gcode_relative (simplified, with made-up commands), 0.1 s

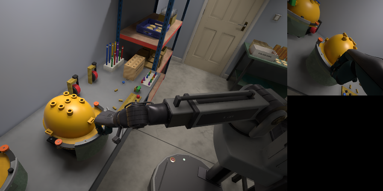R 615 323 199, 11 -4 -99, 99 -8 11, 0, tips 15 41 121, 23 55 121, 6 54 122, -8 29 71, -16 29 62. Base. Camera 395 671 782, 18 -74 -65, -91 -38 18

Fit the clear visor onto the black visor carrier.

G91 G1 X0.0 Y-0.1 Z-1.7
